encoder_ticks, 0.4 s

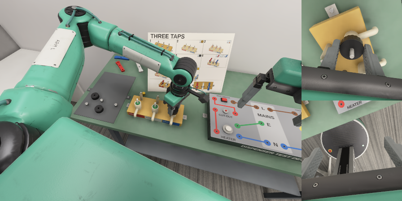R joints 114 45 -84 127 -63 97 -95, 395 -157 288, 0 0 -100, 0 -100 0, 110. L joints 98 30 -104 121 91 -78 -22, 450 72 77, 0 0 -100, -93 36 0, 41. Torso joints 614. Base. Head 25 52. Camera 123 30 544, 55 26 -79, 43 -90 0
3343,2559,1090,3497,1333,3154,968,110,3160,2392,867,3420,3079,1160,1801,41,614,0,0,2048,2335,2640

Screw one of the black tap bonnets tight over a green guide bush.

3342,2559,1089,3496,1333,3154,967,110,3159,2390,866,3416,3080,1155,1194,37,615,0,0,2048,2335,2640
